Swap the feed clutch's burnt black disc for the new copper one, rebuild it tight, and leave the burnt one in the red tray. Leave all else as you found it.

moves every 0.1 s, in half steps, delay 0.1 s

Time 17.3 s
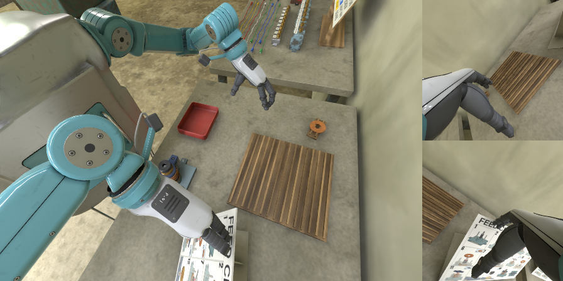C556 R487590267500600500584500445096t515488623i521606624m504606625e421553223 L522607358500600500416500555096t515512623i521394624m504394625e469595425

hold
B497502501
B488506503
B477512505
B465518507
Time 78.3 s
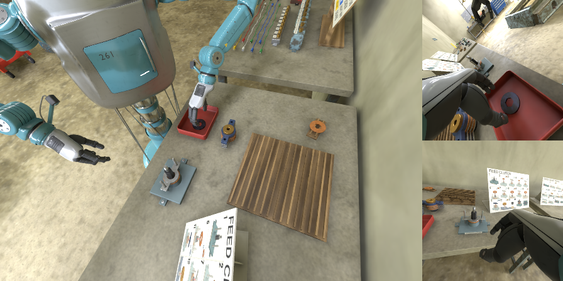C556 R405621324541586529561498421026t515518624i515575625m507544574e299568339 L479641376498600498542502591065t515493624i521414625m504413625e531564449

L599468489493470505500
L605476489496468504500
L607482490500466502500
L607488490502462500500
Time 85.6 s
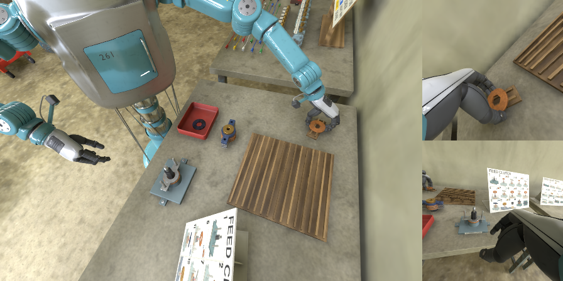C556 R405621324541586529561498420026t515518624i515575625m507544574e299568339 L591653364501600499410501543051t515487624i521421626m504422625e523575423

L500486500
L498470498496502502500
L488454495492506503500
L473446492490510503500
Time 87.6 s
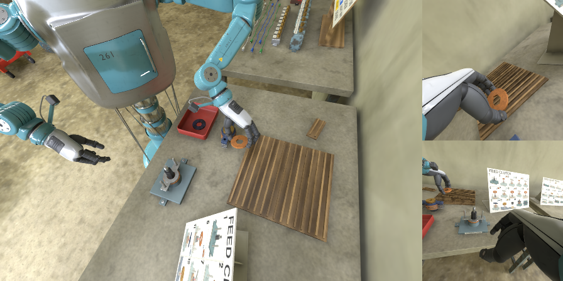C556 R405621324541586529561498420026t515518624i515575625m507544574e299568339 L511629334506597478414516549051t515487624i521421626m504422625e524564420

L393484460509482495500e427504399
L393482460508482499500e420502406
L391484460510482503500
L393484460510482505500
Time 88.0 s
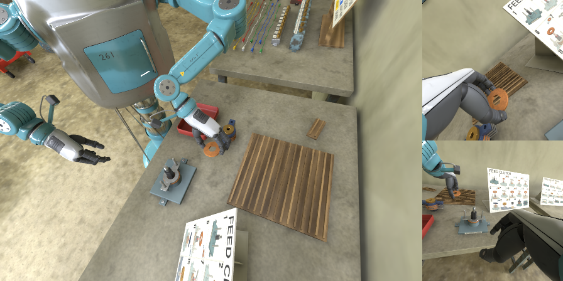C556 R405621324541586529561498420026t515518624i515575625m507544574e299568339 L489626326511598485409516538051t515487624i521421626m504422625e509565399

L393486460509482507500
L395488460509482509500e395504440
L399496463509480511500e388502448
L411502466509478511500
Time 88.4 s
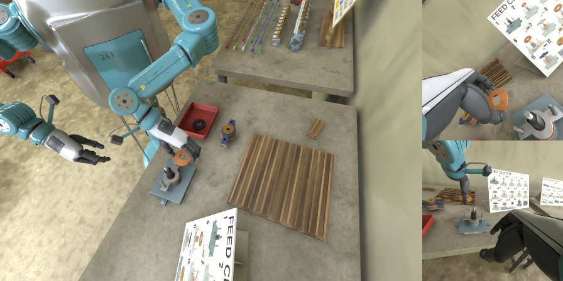C556 R405621324541586529561498420026t515518624i515575625m507544574e299568339 L466623319507600494404509526051t515487624i521421626m504422625e488566384

L436512476507482509500
L465516487505486509500t500478496m501507499
L489512493
hold
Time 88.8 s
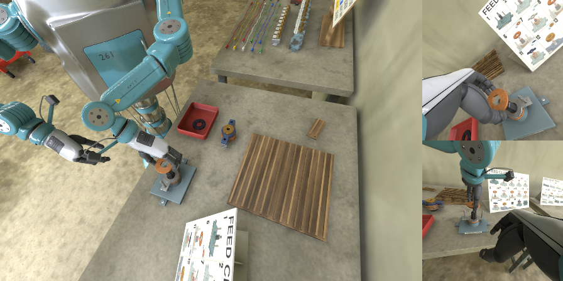C556 R405621324541586529561498420026t515518624i515575625m507544574e299568339 L454626315501600500401501515051t515487624i521421626m504422625e470568379

L500500500
L500498500500500500500
hold
hold
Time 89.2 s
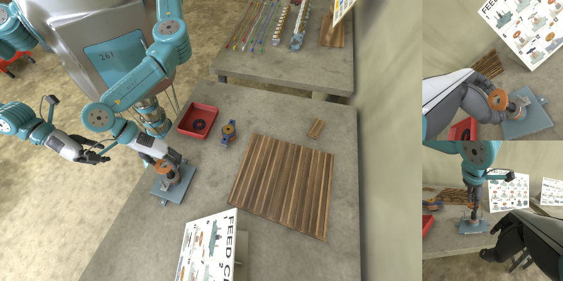C556 R405621324541586529561498421026t515518624i515575625m507544574e299568339 L454626314501600500401501514051t514487624i521421626m504422625e469568378

L500500500
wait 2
L500510500500498500500t503478496
L502520500
L502530500500498500500
L502534498500496500500
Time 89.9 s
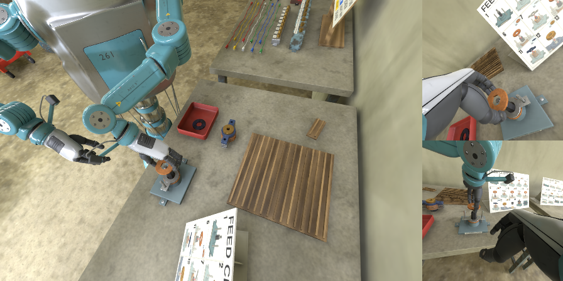C556 R405621324541586529561498420026t515518624i515575625m507544574e299568339 L454628314501600500401501514051t515487624i521421626m504422625e468569378

L500532498
L498528500
L500526500
L500528500
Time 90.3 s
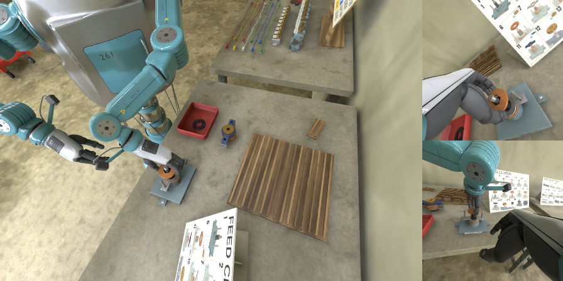C556 R405621324541586529561498420026t515518624i515575625m507544574e299568339 L454634314501600500401501512051t515487624i521421626m504422625e466573379

L500532500
L500536500
L500532500
L500522500
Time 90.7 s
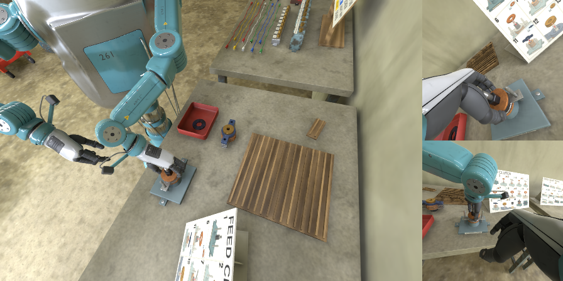C556 R405621324541586529561498420026t515518624i515575625m507544574e299568339 L454641314501600500401501512051t515487624i521421626m504422625e463577379

L500512500
hold
hold
hold
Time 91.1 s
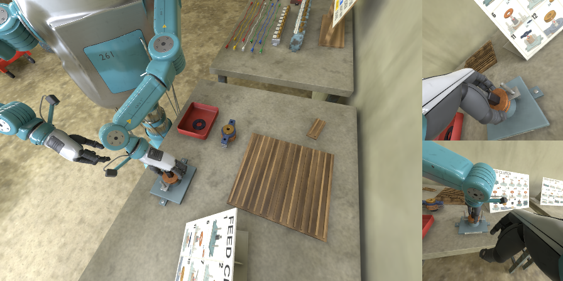C556 R405621324541586529561498421026t515518624i515575625m507544574e299568339 L455644314501600500401501512051t515487624i521421626m504422625e462578380

hold
L500498500t501489499i499508499m500504499
Lt500501500i500501500m500501500
Li500499500m500499500
Lt500501500i500498500m500498500
Lt500501500i500497500m500497500
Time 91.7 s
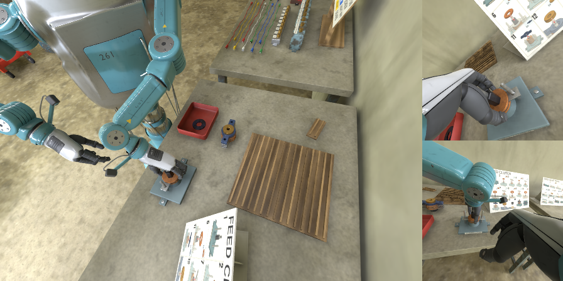C556 R405621324541586529561498420026t515518624i515575625m507544574e299568339 L455644314501600500401501512054t515490624i521420626m504421626e462578380

L500496500t500502500i500497500m500497500
L500486500t500505500i500494500m500494500
L500472500t500503500i500496500
L500444500
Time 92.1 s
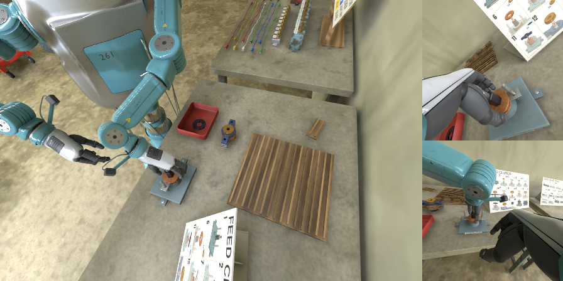C556 R405621324541586529561498420026t515518624i515575625m507544574e299568339 L454642314501600500401501512063t515493624i521414626m504416626e463578380

L500418500
L500402500
L502406500
L500428500
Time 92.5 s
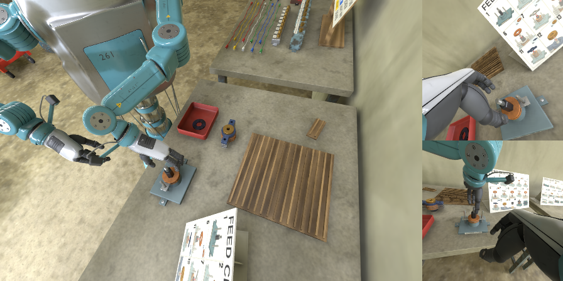C556 R405621324541586529561498421026t515518624i515575625m507544574e299568339 L454625314501600500401501512065t515493624i521413626m504414626e467571379

L500454500
L500478500
hold
hold
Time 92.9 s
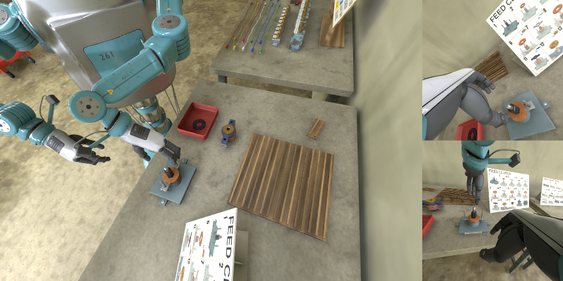C556 R405621324541586529561498420026t515518624i515575625m507544574e299568339 L454617314501600500401501512065t515493624i521413626m504414626e469565378

hold
B500497504
B501489513
B502477527
B502465540
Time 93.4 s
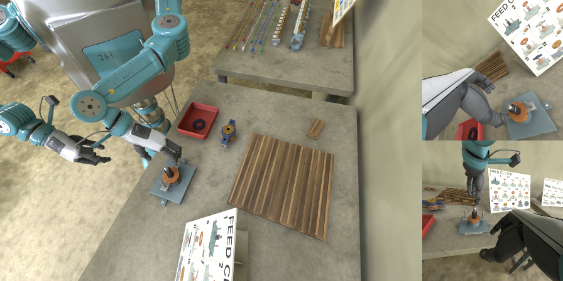C556 R406620322540587530563498422026t515518624i515575625m507544574e299568336 L455616314501600500400501509065t515493624i521413626m504414626e468565378

B503456552
B505449562
B506443568
B506440572
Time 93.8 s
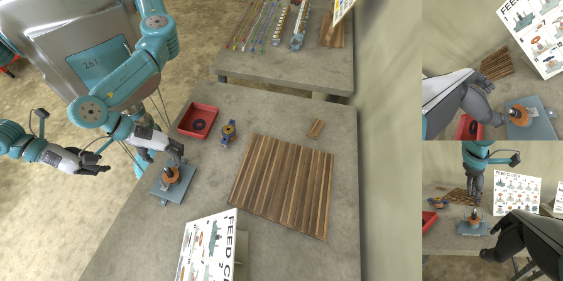C556 R408620314534586537575498434026t515518624i515575625m507544574e300568312 L458616314501600500400501492065t515493624i521413626m504414626e461565379

B506439573
B506441571
B506446565
B505453557
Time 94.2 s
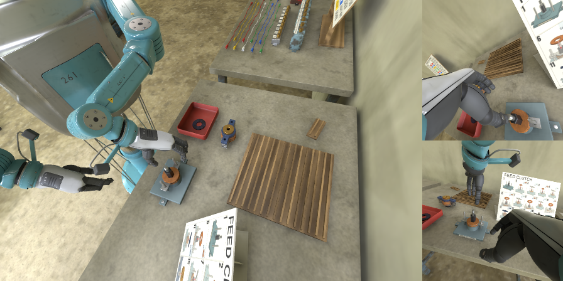C556 R412621302526586543587498452026t515518624i515575625m507544574e308568277 L461617313501600500404501471065t515493624i521413626m504414626e450565378

B504461547
B502471535
B501483522
B500494509
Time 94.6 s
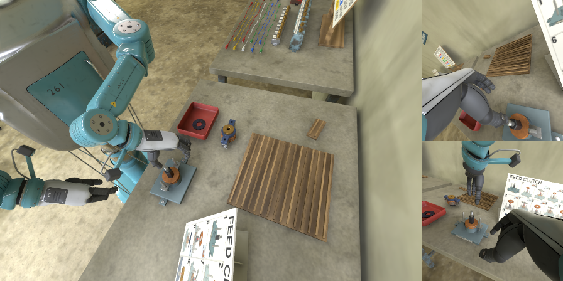C556 R417621296520586547593498464026t515518624i515575625m507544574e318568255 L464617313501600501409501459065t515493624i521413626m504414626e443565376

hold
hold
hold
hold
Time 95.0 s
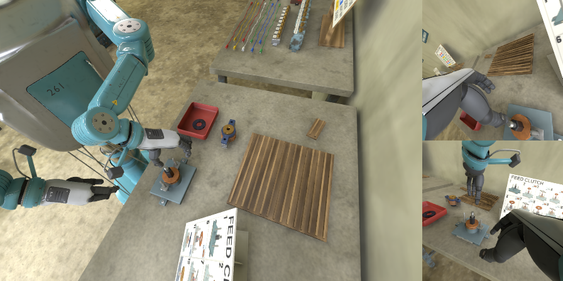C556 R417621297519586546593498464026t515518624i515575625m507544574e319568254 L464617314501600500409501458065t515493624i521413626m504414626e443565376

hold
hold
hold
Lt500502500i499497500m500506498
Lt500508500i497490500m500523488
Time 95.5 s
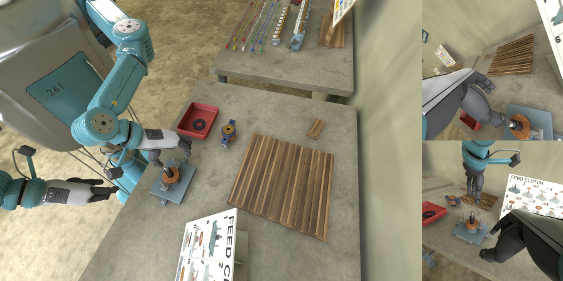C556 R417621296519586547593498464026t515518624i515575625m507544574e319568253 L464617314501600501409501458065t515493624i521413626m504414626e443565376

Lt500515500i495484499m501539467
Lt500516499i495485498m502534459
Lm502518467
Lt500505499m501505483
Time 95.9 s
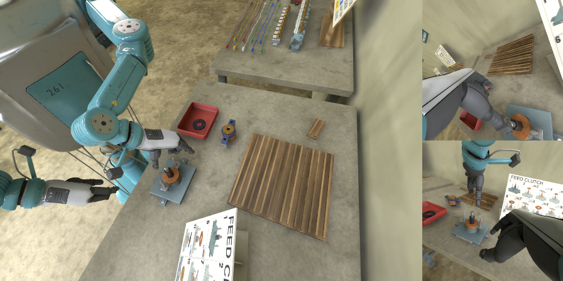C556 R417621296519586547593498464026t515518624i515575625m507544574e319568253 L464617314501600501409501458069t515509624i516396624m505455588e443565376

Lm500502493
Lm500500495
R502500502t500501500i500499500 Lt500496501i500503501
R513498507t500507499i500494499 L504498504498504502500t500490502i500508502
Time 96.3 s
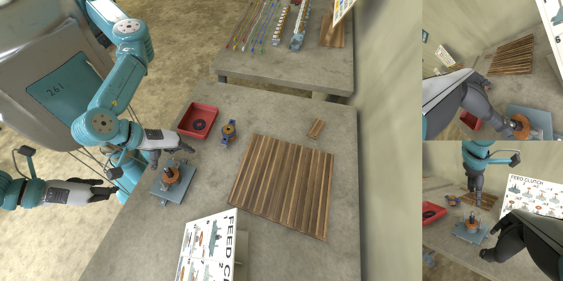C556 R417621296519586547593498464026t515518624i515575625m507544574e319568253 L464617314501600501409501458072t515512623i515394624m506457576e443565376

R529498517t500502500i500498500 L511498511495510506500t500486501i500511501e528492525
R555502531498500500500t500507499i500493499m500500499 L524502526493516509500t500488501i499512501e548488547
R576506543t500499500i500502500m500500501 L536506541491520511500i499511500e562492572
R592508552498498500500 L549514557489524511500i500511500e570500595
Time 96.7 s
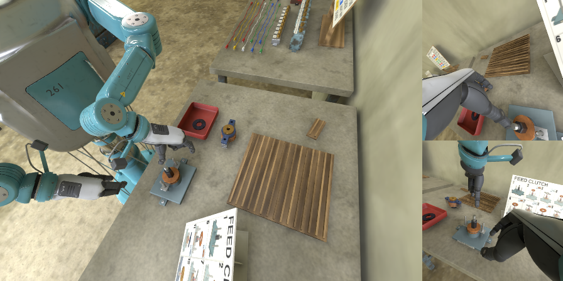C556 R425621301519587546593498464018t515523624i515570625m507544573e326571253 L467617317496600497406496466050t515497627i515408626m506457575e448564381

R597510555 L558518568487524511500t500498498i500510500
R599514557498500500500 L561522576485526507500t500494499i500510500
R599514557 L561522576482528500500t500491500i500510500
R597514559498500500500 L559522576478528496500t500490500i500505500
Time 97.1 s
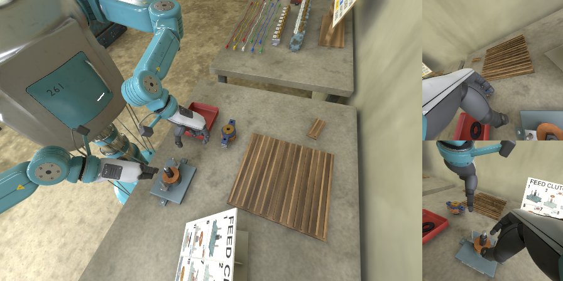C556 R446623312518587546594498465022t515521624i515573625m507544575e350580256 L479621331489599489402488484039t515492625i515421626m506457575e462565403

R597514557e604516552 L559524578475530492500t500490500i500504500
R597514557e599510557 L561524578471530491500t500501500
R599514557e593510565 L561524580471530491500t501498500i501509499m500500499
R599514557e588508572 L561522578472528494500t500499500i500501500
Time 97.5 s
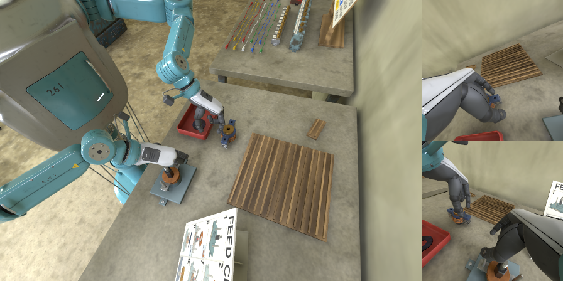C556 R466626324518587545594499466022t515521624i515573625m507544575e371584267 L491625346491596472401492508029t515485625i515426626m506457575e467570431

R597514557e583504580 L561522576476524494500t500495500
R597516557e578500587 L562524574478522496500t500497499i500500499
R595518557502502498500e572498595 L558528568480522498500t500496500i500499500m500500501
R588524550 L545536552482518498500
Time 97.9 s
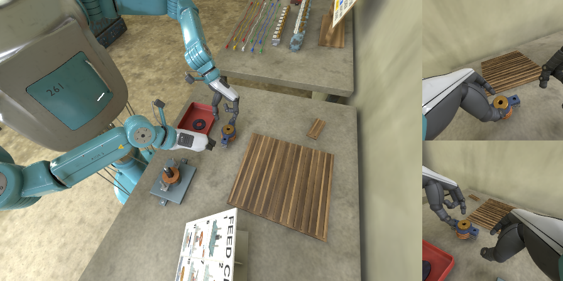C556 R486629336518587545594499466022t515521624i515573625m507544575e389585283 L504630361488590459403499526024t515481624i515429625m506457574e463572454

R574534543 L531542535486514499500
R550548529e535498577 L516556518492510499500
R527562512500500498500e519506556 L507566509496504500500
R512572499e506520547 L500568500
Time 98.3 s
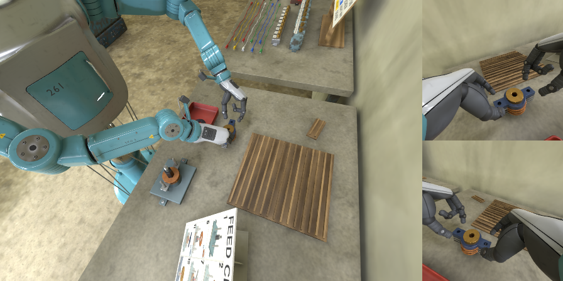C556 R500637345518587546594499465022t515521624i515573625m507544575e400584303 L509640368484587453406502535022t515479625i515427626m506457575e461574459

R504576498e500528548 L498560498
R500560500e500522540 L500544500500500500500
R500540500 L500528500
R500518498 L500512500
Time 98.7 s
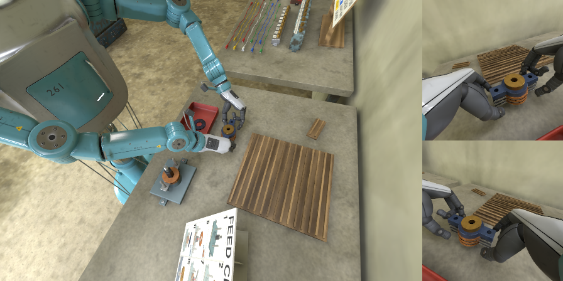C556 R501651345519587546594498465022t515521624i515573625m507544575e401588312 L509651368484587453406502535022t515479625i515427626m506457575e460580456

R500506498
hold
hold
hold
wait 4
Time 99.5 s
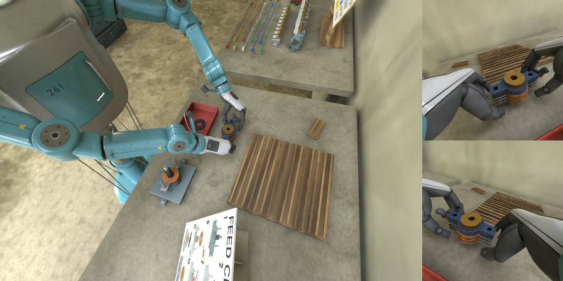C556 R501652344519587546594498465022t515521624i515573625m507544575e401589314 L509652368484587453406502535022t515479625i515427626m506457575e460580456

L502500500
R500502502
hold
hold
hold
